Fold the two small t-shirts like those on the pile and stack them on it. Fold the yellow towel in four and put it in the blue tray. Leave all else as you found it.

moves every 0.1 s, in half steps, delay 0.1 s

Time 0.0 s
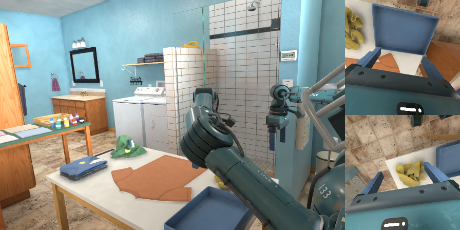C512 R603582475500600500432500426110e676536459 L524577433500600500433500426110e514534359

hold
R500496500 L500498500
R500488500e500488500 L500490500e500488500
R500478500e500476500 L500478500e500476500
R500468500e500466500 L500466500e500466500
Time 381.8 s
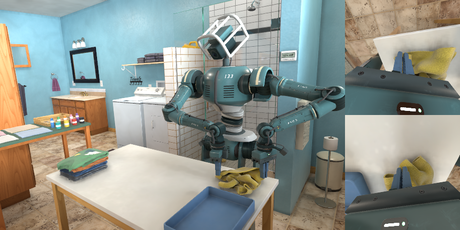C512 R547624504500600500542500591003e495556557 L596623492500600500413500450004e665537486

R498464505500504500500 L498464501499494498500
R500468504 L497470499
R499474503500502500500 L497476499500496500500
R499486503 L500486500
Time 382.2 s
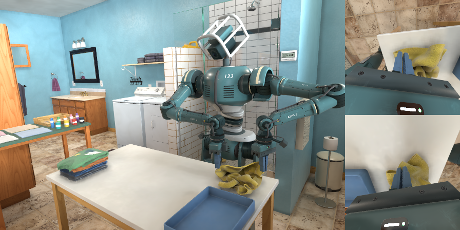C512 R547616505500600500544500590003e492553557 L596616492500600500415500447004e666534487

hold
hold
hold
hold
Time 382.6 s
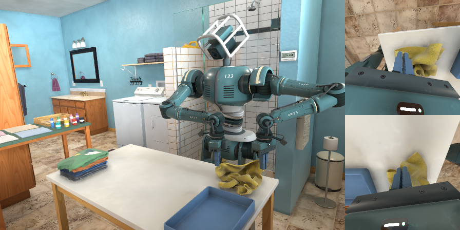C512 R547614506500600500545500589003e492552557 L596614492500600500416500446004e666534487

hold
R493484503498502501500 L491484495498488501500
R484464504499504503500 L482466492499478503500
R478452504497504503500 L477452490497476503500
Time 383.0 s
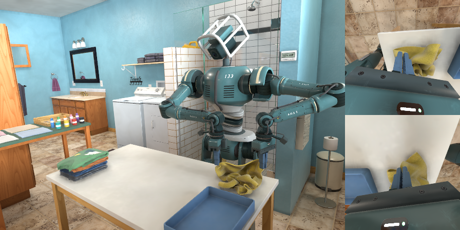C512 R546611506500600499545501589003e491552557 L594611491500600499419499441004e666534487

R477450507496504501500 L476450488497476503500
R475444508496504501500 L473444487497476503500
R473442509498504501500 L471440488499476503500
R473440507498504501500 L471440488498476501500
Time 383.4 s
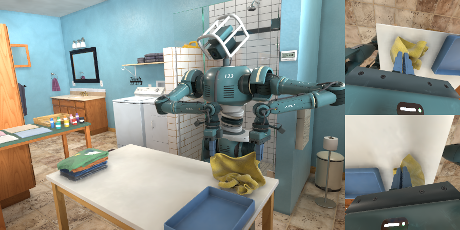C512 R541600507498600496548504588003e486546558 L589600489497600497431496428004e665532486

R471440507497504503500 L471440486496476501500
R469438508497504503500e474462510 L469438487497476503500
R470440510496504501500e473462513 L470440489497478503500
R468438511493504505500 L466440490493486505500
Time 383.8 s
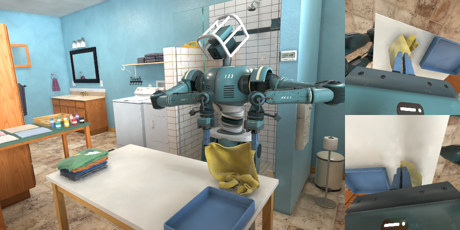C512 R534587509497600494551507586003e480540560 L583586486496600495445493417004e660531482

R466440512490504508500 L463442493490498506500e473484481
R463440515488504509500 L459438495487504510500
R459438516486504508500 L455436496487506510500
R457436517487504510500e467444530 L454436499488506507500
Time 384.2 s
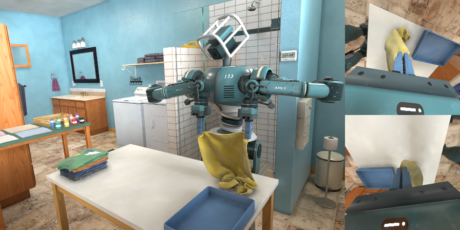C512 R527574512491599487552516584003e474532564 L574573484491599487447484416004e654528478

R455436516488504509500 L452436498488504507500
R457438515488506509500e473444535 L451438500487504510500
R457438517488506509500e476452536 L449438503487504510500
R455436518487504510500e475442545 L449436503487506510500
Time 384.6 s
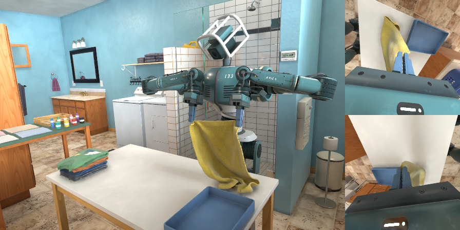C512 R517560515484596478554527579003e468521571 L564560484484596478446473420004e644525474

R455438518487504510500e477446546 L451438502487506510500
R457440515487504510500e481454544 L454440503486504508500
R460442514488504509500 L457444505486504508500
R460442514488504509500 L457444505487504510500e460466497
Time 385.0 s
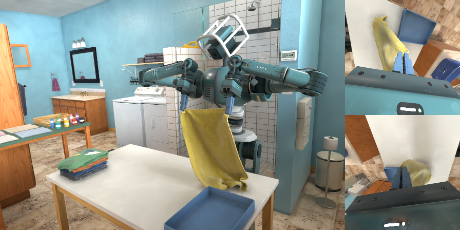C512 R508546519477592469554539575003e463510581 L554546485478592469445462425004e632519471

R460444514487502510500 L459442506487502512500e469448504
R458444515485502510500e487472544 L460442507487500512500e470450506
R458442515486502512500e491458553 L460442507486500512500e465458505
R458442513487502512500e494462550 L460444507485502510500e470454510
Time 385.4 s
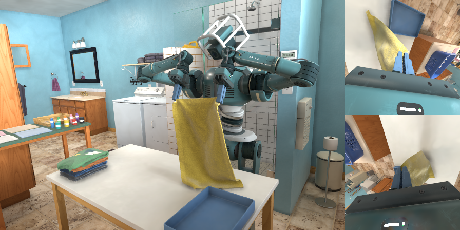C512 R499534522470587460552550569003e460504589 L545534487470587461448451430004e624510471

R460442512487502512500e493476546 L460442507487502510500e473448513
R460444512487502510500 L460442507487502512500
R460446512487502510500 L462444509486502512500
R461448511487502512500 L464448508485502510500
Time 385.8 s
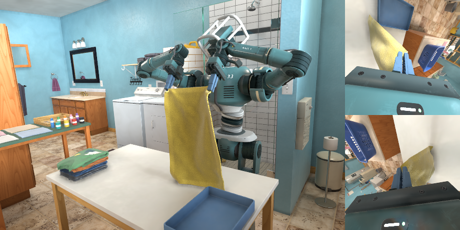C512 R491522524463580452549560563003e459498599 L536522488463580453451440437004e617500473

R464450512486502512500 L466450507485500510500
R468454511486502512500 L468456506487500512500
R470458510486502512500 L471458507487502512500
R475464508487502512500 L474462506485502510495
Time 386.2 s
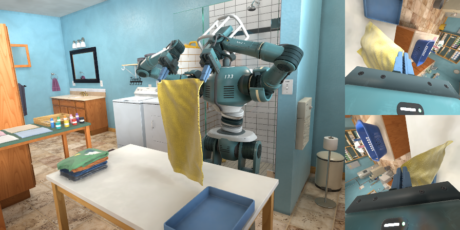C512 R483511527456571445544570556003e457497607 L529512490457572445456430444003e611494476

R479470506487502510500 L478468504487502510500
R488482503491500506500 L488482503492502507500
R496494500
L499500498498500501500
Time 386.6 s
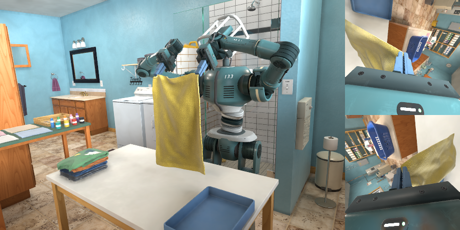C512 R479506528452564440540576550003e457497611 L525506491452565441459424450002e608492478

R500500500
hold
L501500502
hold
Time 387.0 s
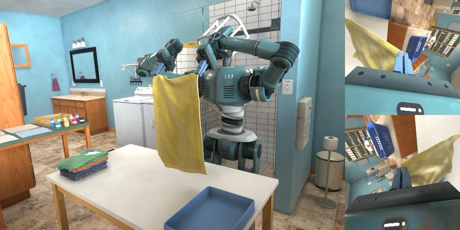C512 R479506528452565440540576550003e457497611 L525506491452564440460423450002e608492478

hold
hold
hold
hold
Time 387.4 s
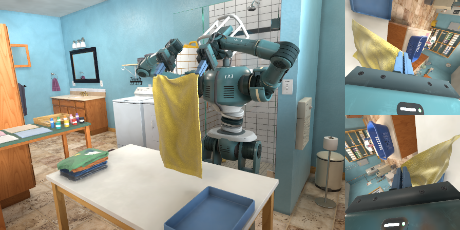C512 R479506528452565440540576550003e457497611 L525506491452564440459423450002e608491478

hold
hold
hold
hold
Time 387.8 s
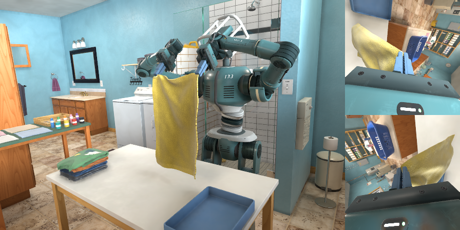C512 R479506528452565440540576550003e457497611 L525506491452564440459423450002e608491478

hold
hold
hold
hold
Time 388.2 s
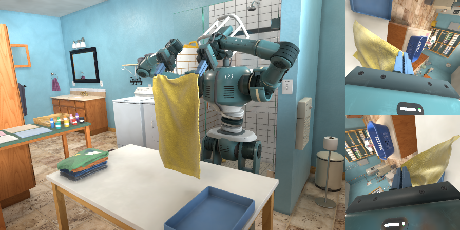C512 R479506528452565440540576550003e457497611 L525506491452564440459423450002e608492478

hold
hold
hold
hold
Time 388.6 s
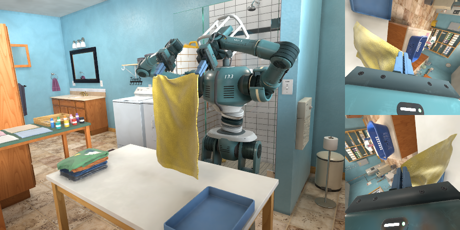C512 R479506528452565440540576550003e457497611 L525506491452564440459423450002e608492478

hold
hold
hold
hold
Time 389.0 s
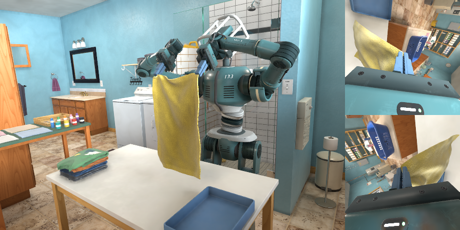C512 R479506528452565440540576550003e457497611 L525506491452564440459423450002e608492478

hold
hold
hold
hold
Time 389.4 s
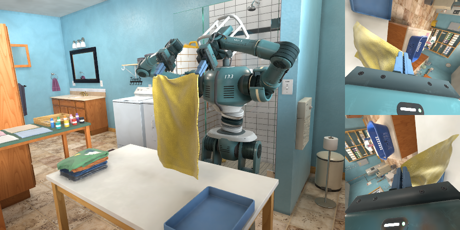C512 R479506528452565440540576550003e457497611 L525506491452564440459423450002e608492478

hold
hold
hold
R486504486 L488504486
R470508473 L473508470
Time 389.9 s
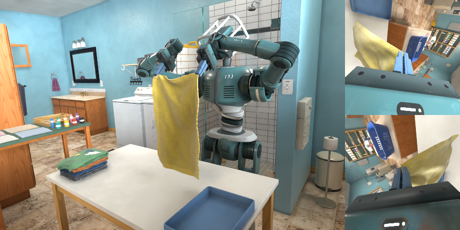C512 R479506528452564440540576550003e457497611 L525506491452564440460423450002e608492478

R455512462 L459512458502500499500
R449512458502500499500e496510495 L453512452e484508498
R445512455 L451512448
R446512453 L451512448500500500500
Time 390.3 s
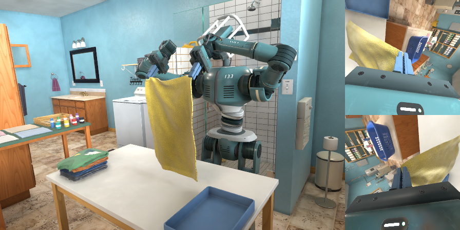C512 R469509519452565441541576551003e456500610 L516509482453565441459424449002e605494477

R444514451499500498500 L451514448
R445514455 L452516450500500500500
R452516461502500499500 L457516457500500500500
R463516467 L466516464
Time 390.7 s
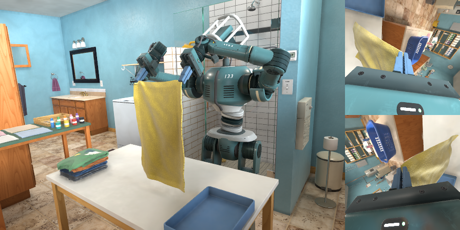C512 R458512509453566441542575551003e455503606 L506512471453566442458425448002e600497477

R473516476500500500500 L476516473500500500500
R481518486 L484518483502500499500
R491522493501500497500 L493520492502500499500
R498524501503500497500 L500524500503500497500
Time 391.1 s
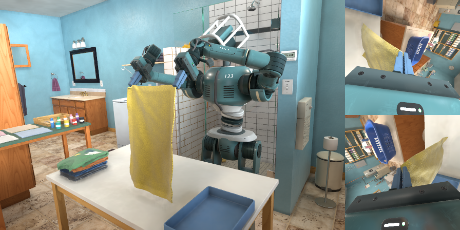C512 R452516505453567442542574552003e455505603 L501516466454567442458426447002e596500477

R503526503505500496500 L503526503505500496500
R504528505505500496500 L504528505505500496500
R505530507505500496500e498502505 L505530507505500496500e504506499
R507530508505500496500 L507530508505500496500
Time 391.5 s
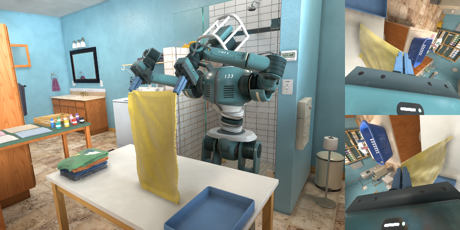C512 R453522505456570444544571555003e455507603 L502522466456570445456429445002e596502476

R512528513509500494500 L512528513507500495500
R515528520510500492500 L516530519510500492500
R523528530512500491500 L522530528512500491500
R528528536512500491500 L528528536512500491500
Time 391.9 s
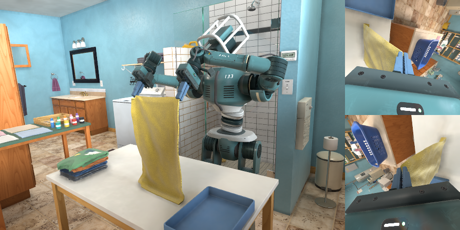C512 R456528509459576449547566559003e454508605 L504528470459575449453434441002e597504475

R533528540512500491500 L534528542512500491500
R535528544512500491500 L537528543512500491500
R535530544512500491500 L535530544511500489500
R535532544512500491500 L533532545513500488500
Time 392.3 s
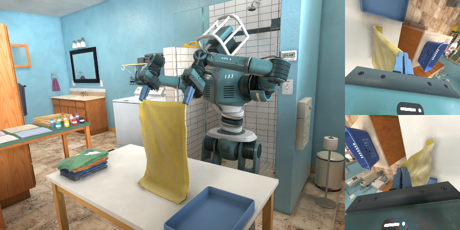C512 R463534518464582455551557564003e453510608 L512534479464582455449442436002e599506474

R532532543512500491500 L532532543513500490500e507504497
R533532539512500491500 L533532540513500490500
R533534539513500490500 L533534539512500491500
R531536539513500490500 L533536539511500489500
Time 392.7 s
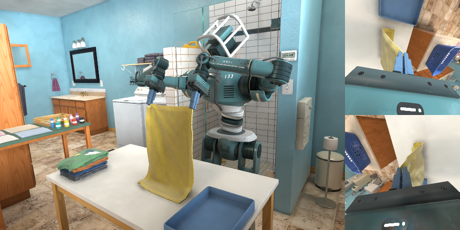C512 R470541527470588462555548568003e453512612 L519541488470588463445452432002e600507473

R532536541512500491500e498506516 L531536539513500488500
R532536541511500489500e499504518 L532536541513500490500
R533536540513500488500 L534536542513500490500
R533536539513500490500 L533536540513500488500
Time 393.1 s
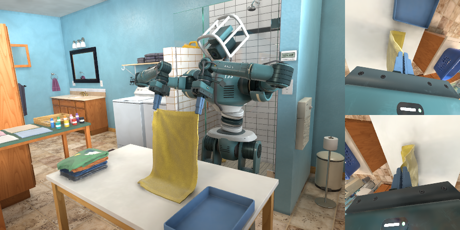C512 R477549536476592470558538572003e452513615 L526549496476592470442462428002e601510472

R531534539512500491500 L530534537511500489500
R531534539512500491500 L531534539512500491500
R531534539512500491500 L532534541512500491500
R530534537512500491500 L530534537512500491500
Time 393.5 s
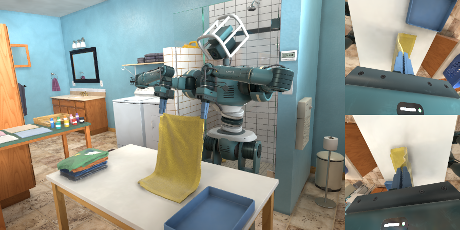C512 R484556544482596478560528575003e452516617 L532556505483596478440472425002e601514472

R531536539512500491500 L531536539512500491500
R531536539512500491500 L531536539512500491500e500510500
R533534540512500491500 L533534539512500491500e500512500
R531532539510500492500 L533532539512500491500
